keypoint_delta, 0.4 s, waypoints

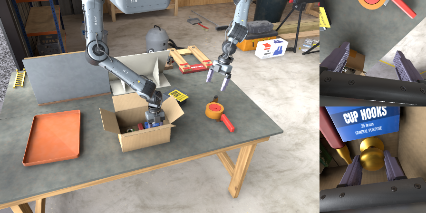R -9 944 985, 7 98 -20, 95 0 31, 47. L 313 731 1135, -20 97 -16, 62 0 -79, 94. Base. Camera 999, 1 62 79, 100 -1 0

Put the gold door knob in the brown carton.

R500500500487499496514499505 L500500500 B500500500
